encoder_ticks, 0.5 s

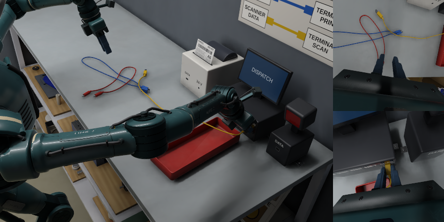R joints 95 20 -112 47 92 -44 26, 751 -204 57, 61 6 -79, 10 -100 0, 14. L joints 107 64 -86 112 97 -88 50, 458 263 180, 29 -14 -95, 0 -99 14, 24. Torso joints 335. Base. Camera 118 -816 754, 38 70 -61, 89 -46 3
3134,2280,779,2583,3091,1545,2346,14,3267,2779,1065,3320,3150,1052,2615,24,335,0,0,2048

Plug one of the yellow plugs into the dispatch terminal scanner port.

3136,2284,776,2593,3087,1547,2354,30,3267,2779,1065,3320,3150,1052,2615,24,335,0,0,2048
